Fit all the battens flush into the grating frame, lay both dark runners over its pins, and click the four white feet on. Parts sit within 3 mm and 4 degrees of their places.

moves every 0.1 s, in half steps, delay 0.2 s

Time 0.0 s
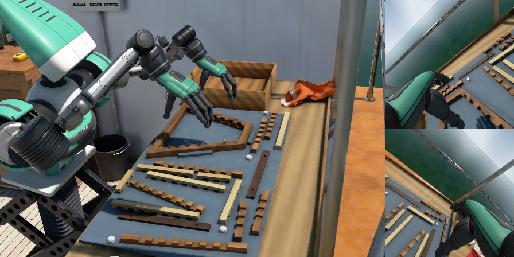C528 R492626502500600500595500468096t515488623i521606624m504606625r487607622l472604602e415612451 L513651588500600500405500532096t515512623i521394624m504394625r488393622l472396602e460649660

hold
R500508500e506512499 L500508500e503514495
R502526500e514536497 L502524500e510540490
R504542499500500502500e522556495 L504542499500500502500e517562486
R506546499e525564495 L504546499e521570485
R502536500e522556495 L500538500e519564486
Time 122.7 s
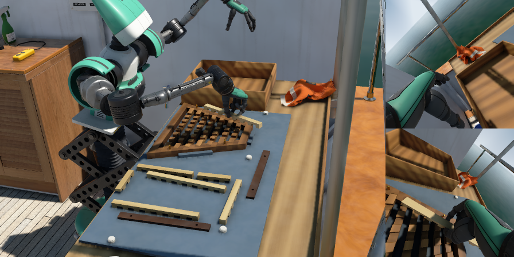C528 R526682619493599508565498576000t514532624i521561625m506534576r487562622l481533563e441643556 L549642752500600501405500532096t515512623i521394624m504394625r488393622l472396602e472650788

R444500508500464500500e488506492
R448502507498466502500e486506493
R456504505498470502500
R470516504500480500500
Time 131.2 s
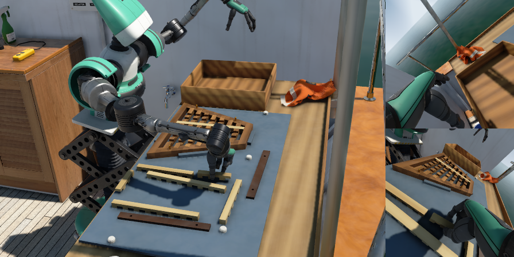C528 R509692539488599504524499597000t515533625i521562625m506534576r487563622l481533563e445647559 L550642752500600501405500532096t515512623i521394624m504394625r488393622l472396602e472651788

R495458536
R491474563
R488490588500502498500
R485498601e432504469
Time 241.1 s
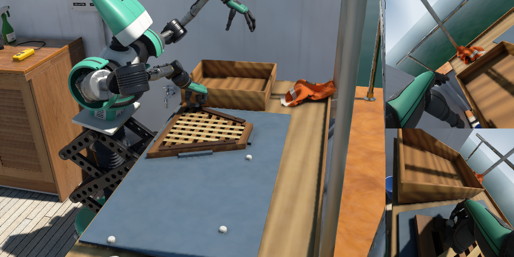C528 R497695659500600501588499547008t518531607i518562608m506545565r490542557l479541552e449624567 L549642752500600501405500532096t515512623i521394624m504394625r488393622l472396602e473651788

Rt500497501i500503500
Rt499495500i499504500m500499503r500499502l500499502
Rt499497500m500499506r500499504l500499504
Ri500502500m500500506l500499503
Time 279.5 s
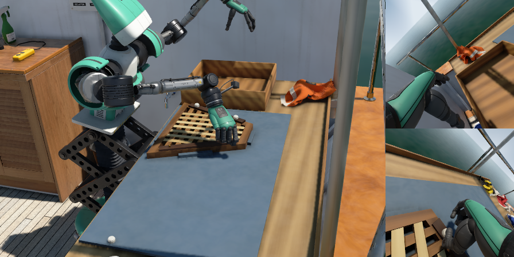C528 R523692580500600501545501411015t517526605i517569608m507543574r490540566l479539560e438630557 L549642752500600501405500532096t515512623i521394624m504394625r488393622l472396602e473652788

R487490525498500498500
R487500527t499501499
R492510518t499503497
R496516509t499503496
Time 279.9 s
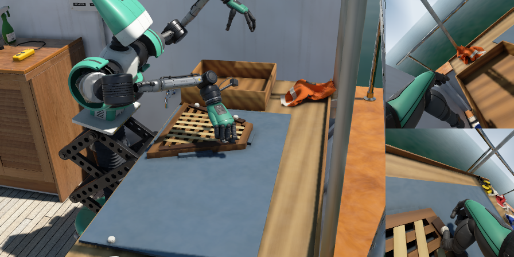C528 R521691583501600501545500411020t518522610i517569608m507543574r490540566l479539560e439628558 L549642752500600501405500532096t515512623i521394624m504394625r488393622l472396602e473652788

R498520502
R498516500t500501499
hold
R500500500
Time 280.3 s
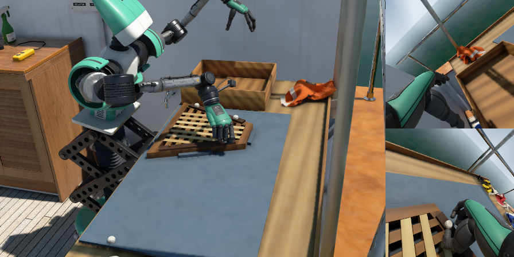C528 R520694585501600500545500411016t517525606i517569608m507543574r490540566l479539560e439629558 L549642752500600501405500532096t515512623i521394624m504394625r488393622l472396602e473652788

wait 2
Rt500504500i500495500
hold
Rt500504500i500495500
Ri500495500
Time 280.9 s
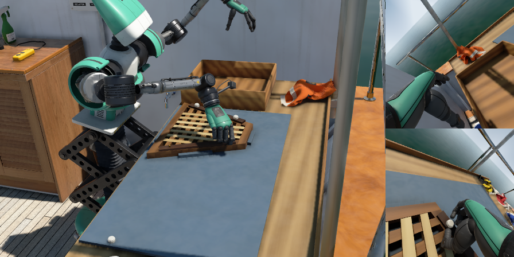C528 R520695585501600500545500411013t517527606i517566608m507543574r490540566l479539560e440629558 L550642752500600501405500532096t515512623i521394624m504394625r488393622l472396602e473652788

Rt500502500i500495500
Rt500502500i500495500
Rt500499499i500499499
Rt501501498i501497497m500500498r500500498l500500498
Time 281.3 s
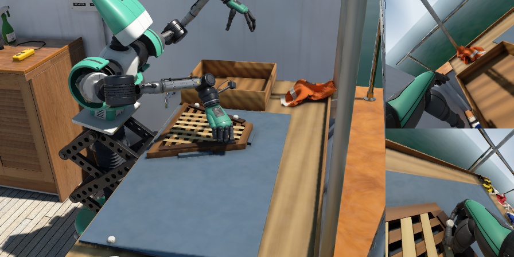C528 R520695585501600500545500411008t517530606i518561608m507543574r490540566l479539560e440629558 L550642752500600501405500532096t515512623i521394624m504394625r488393622l472396602e473652788

Rt501502498m500500497r500500497
Rt501503499i501496499m500500497r500500497l500500497
Rt500503500m500500497r500500497
Rm500500497r500500497l501500498
Rm500500497r500500497l501501498
Rm500500497r500500497l500501498
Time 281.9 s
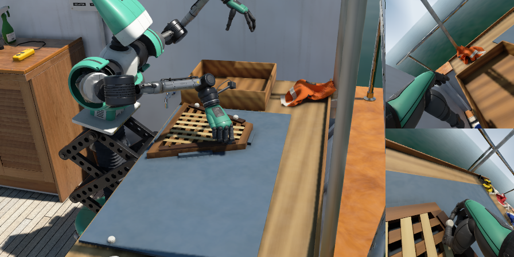C528 R520695585501600500545500411006t518531606i518561608m507544570r490540562l479539556e439629558 L549642752500600501405500532096t515512623i521394624m504394625r488393622l472396602e473652788

R500496500
R500494500m500501498r500501498l500500498
R500492500
Rt500503498i501494497m500501498l500501498
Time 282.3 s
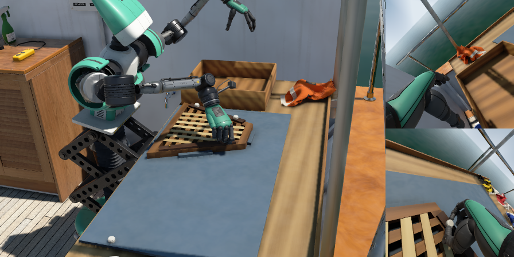C528 R520694585501600500545500411006t518531607i518561608m507544566r491540559l479540554e439629558 L550642752500600501405500532096t515512623i521394624m504394625r488393622l472396602e473652788

Rm500500499r499502499
hold
hold
Rt500502499i500497499
Rt499500500i500499500r500499500
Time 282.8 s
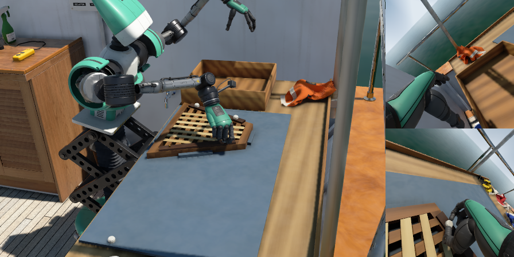C528 R520694585501600500545500411007t518531607i518561609m507545564r490542557l478541552e439629558 L550642752500600501405500532096t515512623i521394624m504394625r488393622l472396602e473652788

Rt500499500i500501500
Rt500498500i500502500
R498498500t500497500i500503499
Rt500497500i500504500r500500501l500500501
Rt499494500i499507499m500499505r500499504
R500500500t499496500m500500506l501497503
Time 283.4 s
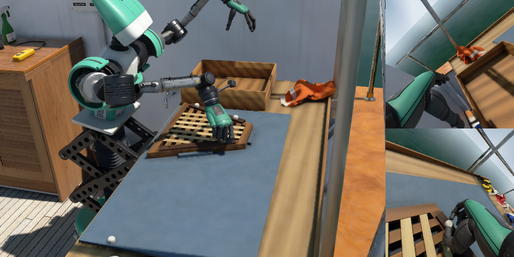C528 R520693585501600500545500411011t518528607i518564608m507545564r490541557l478541552e439629558 L550642752500600501405500532096t515512623i521394624m504394625r488393622l472396602e473652788

Rm500500506l500499503
Rm500500505r500500502l500499502
Rr500500502l500500502
Rr500500502
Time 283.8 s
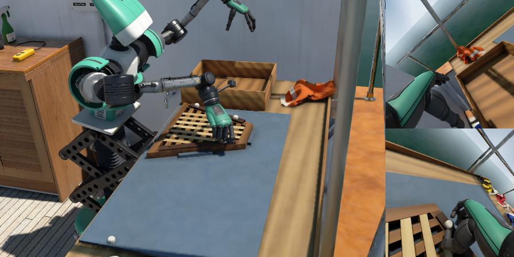C528 R520693585501600500545500411018t517524607i517570607m507544572r490540561l478540555e439629558 L550642752500600501405500532096t515512623i521394624m504394625r488393622l472396602e473652788

R500492500m500500501r500500502l501500502
R500480500r500500502
R500468500r500500502l500500502
R500464500r500500502l500500502
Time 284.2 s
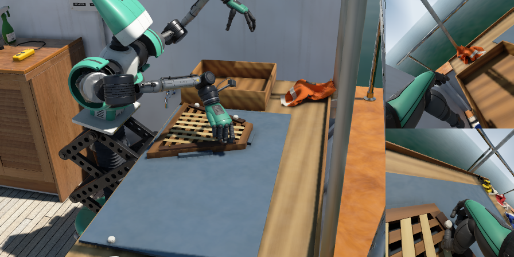C528 R520692585501600500545500411018t517524607i517570607m507544574r490540564l479539557e439628558 L550642752500600501405500532096t515512623i521394624m504394625r488393622l472396602e473652788

R498470500
R498484500
R500496500e498492502
hold
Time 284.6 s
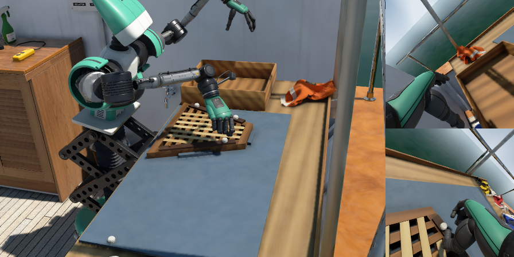C528 R520686585501600500545500411018t517524607i517570607m507544574r490540566l478539559e438626558 L549642752500600501405500532096t515512623i521394624m504394625r488393622l472396602e473652788

hold
hold
B496499500
B485495500
B471490500
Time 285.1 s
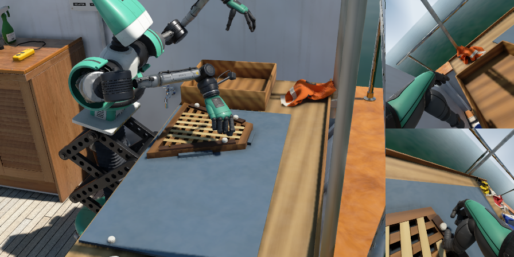C528 R520686585501600500545500411018t517524607i517570607m507544574r490540566l478539559e438626559 L549642752500600501405500532096t515512623i521394624m504394625r488393622l472396602e473652788

B458485500
B450483500
B449482500
B455484501
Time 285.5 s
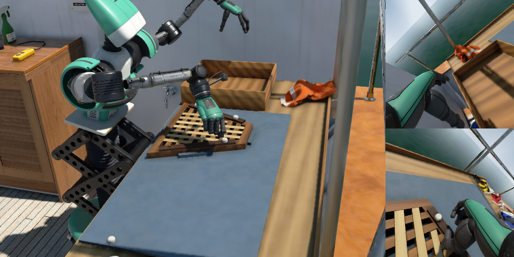C528 R506686585500600500545500411018t517524607i517570607m507544574r490540566l478539559e420626559 L535642752500600501405499532096t515512623i521394624m504394625r488393622l472396602e456652787

B466488501
B480494500
hold
hold
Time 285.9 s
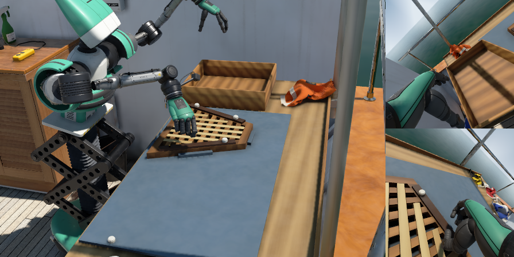C528 R486685585501600500545500411018t517524607i517570607m507544574r490540566l478539559e404626559 L515641752501600501405500532096t515512623i521394624m504394625r488393622l472396602e439652788

hold
hold
hold
hold
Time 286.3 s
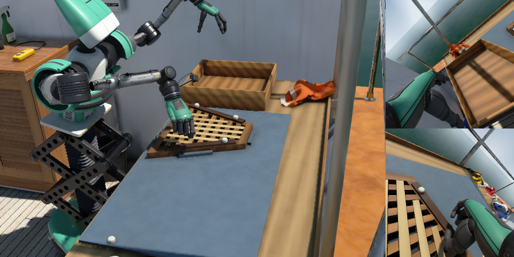C528 R487686585500600500545500411018t517524607i517570607m507544574r490540566l478539559e404626559 L516643752500600501405499532096t515512623i521394624m504394625r488393622l472396602e439652788

hold
hold
hold
hold
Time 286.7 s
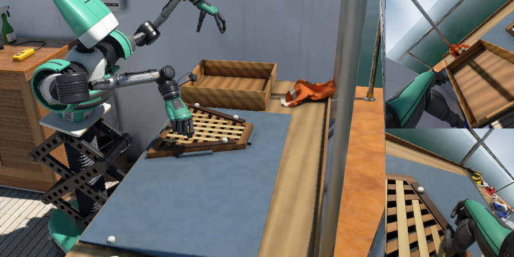C528 R486686585501600500545500411018t517524607i517570607m507544574r490540566l478539559e404626559 L515642752500600501405500532096t515512623i521394624m504394625r488393622l472396602e439652788

R490500480500504500500
R479502457500508500500
R469502431500514500500
R462502414500518500500e442512469
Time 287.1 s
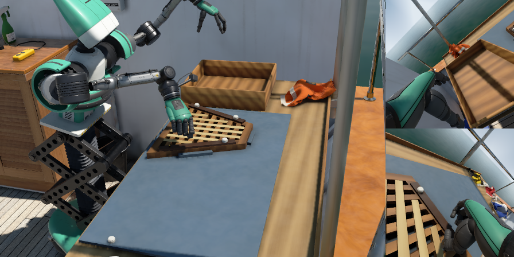C528 R485686582501600500543500410018t517524607i517570607m507544574r490540566l478539559e401627557 L515642752500600501405500532096t515512623i521394624m504394625r488393622l472396602e439652788

R455504403500520500500e439516470
R453504402500520500500e439518474
R455504401500520500500e442522477
R455504401498520500500e445522481
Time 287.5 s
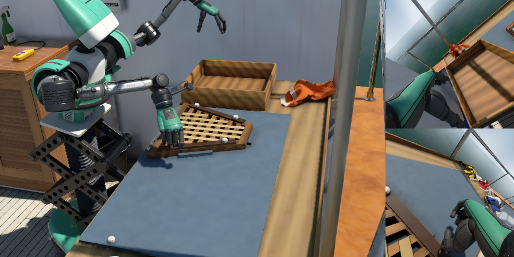C528 R477687563501600501531500405018t517524607i517570607m507544574r490540566l478539559e389630550 L515642752500600501405500532096t515512623i521394624m504394625r488393622l472396602e439652788

R454504399498520502500e450520486
R455502401500520500500e455520489
R455504401500520500500e457522491
R455504401498520500500e464520493
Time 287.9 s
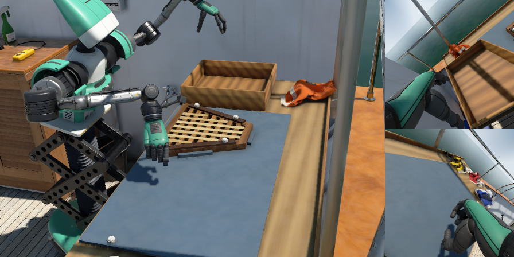C528 R467688542501600501517500401018t517524607i517570607m507544574r490540566l478539559e377635547 L515642752500600501405500532096t515512623i521394624m504394625r488393622l472396602e439652787

R455504401498520500500e466518495
R455504401500520500500e473516498
R455504401500520500500e481510498
R455504401498520500500
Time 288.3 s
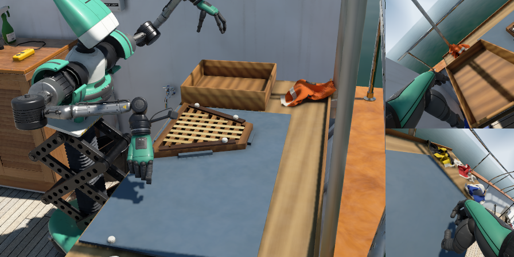C528 R458688520501600501502501400018t517524607i517570607m507544574r490540566l478539559e370639546 L515642752500600501405500532096t515512623i521394624m504394625r488393622l472396602e439652788

R455502401498520500500
R455504401498520500500
R457502401498522500500
R455506403498520500500
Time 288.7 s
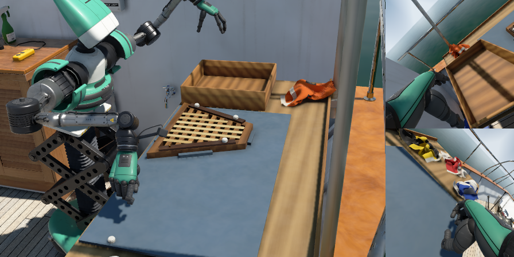C528 R448689498501600501487501401018t517524607i517570607m507544574r490540566l478539559e367641545 L515642752500600501405500532096t515512623i521394624m504394625r488393622l472396602e439652788

R461512410498518500500
R466520425498516500500
R480528455498510500500
R492534483
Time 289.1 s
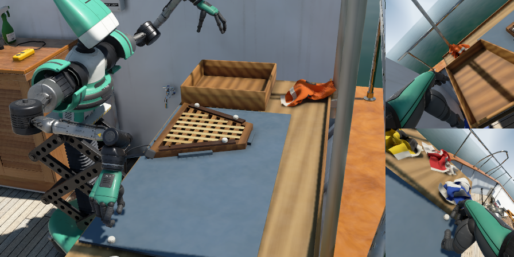C528 R439691478501600500472501404018t517524607i517570607m507544574r490540566l478539559e371641545 L515642752500600501405500532096t515512623i521394624m504394625r488393622l472396602e439652788

R499524496
R500508500
hold
hold
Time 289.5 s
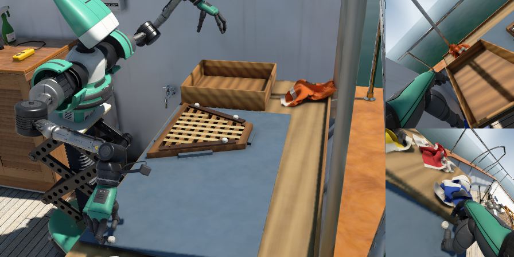C528 R437697474500600500470500405018t517524607i517570607m507544574r490540566l478539559e372643545 L515642752500600501405500532096t515512623i521394624m504394625r488393622l472396602e439652788

R500508500
R500518498
R500520498
R500516500
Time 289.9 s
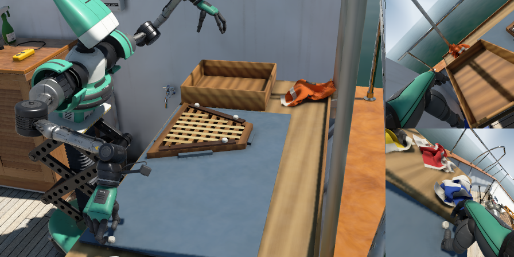C528 R437698474501600500470500405018t517524607i517570607m507544574r490540566l478539559e373643545 L515642752500600501405500532096t515512623i521394624m504394625r488393622l472396602e439652788

R500514500
R500514500
R500508500
hold
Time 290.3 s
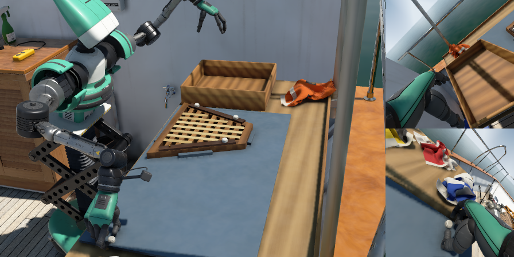C528 R437702473500600500470500405018t517524607i517570607m507544574r490540566l478539559e373644545 L515642752500600501405500532096t515512623i521394624m504394625r488393622l472396602e439652788

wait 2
Rt501503499i500497500
Rt501505500i500495500
hold
Ri500501500
Ri500501500
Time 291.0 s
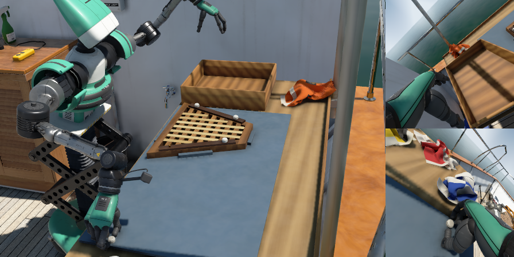C528 R437703473501600500470500405013t517528606i517568608m507544574r490540566l478539559e373644545 L515642752500600501405500532096t515512623i521394624m504394625r488393622l472396602e439652788

Rt500501500
Rt500502500
Rt500503500
hold
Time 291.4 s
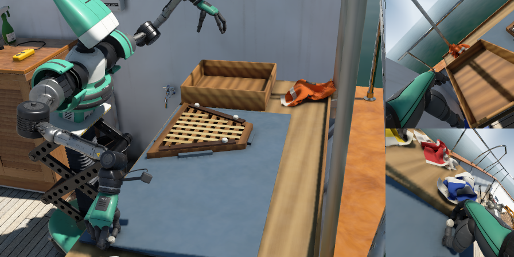C528 R438703473501600500470500405011t518530606i517569608m507544574r490540566l478539559e373644545 L515642752500600501405500532096t515512623i521394624m504394625r488393622l472396602e439652788

hold
hold
Rt500501500
hold
Rt500497500i500499500
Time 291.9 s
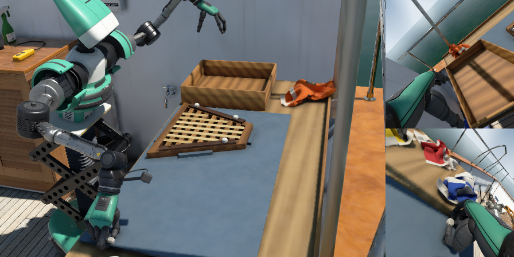C528 R437703473501600500470500405008t518533606i517569608m507544574r490540566l478539559e373644545 L515642752500600501405500532096t515512623i521394624m504394625r488393622l472396602e439652788

Rt500499499i500497499m500500499r500500499l500500499
Rt500501499i500496499m500500497r500500497l501500497
hold
Rm500500497r500500497l501500497
R500500502m500500497r500500497
Ri500497499m500500497r500500497l500500498
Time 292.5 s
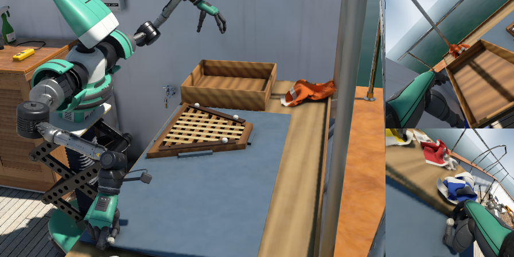C528 R437703473501600500470500405007t518533606i517567607m507544571r490540563l479539557e373644545 L515642752500600501405500532096t515512623i521394624m504394625r488393622l472396602e439652788

Rm500500497r500500497l500500498
Rm500500497l500501498
R500492502m500500497r500501498
R500486502t500501499m500501498l500501499
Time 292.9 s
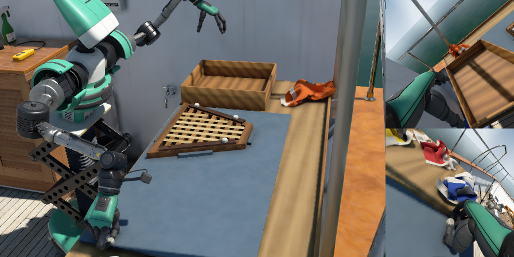C528 R437703473501600500470500405007t518533605i517567607m507544567r490540559l479540554e373644545 L515642752500600501405500532096t515512623i521394624m504394625r488393622l472396602e439652788

R500478502i500497499r500501499l500501499
R500474500t500502499r500501499
R500466500i500498500
R501460506500502500500r499501499
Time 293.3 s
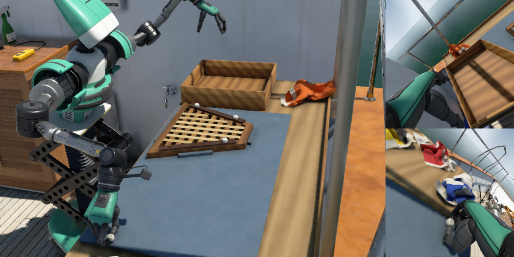C528 R438699474501600500470500405006t517533605i518565607m507545565r490541558l478541552e373643545 L515642752500600501405500532096t515512623i521394624m504394625r488393622l472396602e439652788

R510462530
R518472557t500502500i500497499
R527484580
R532494593t501503499e487496499
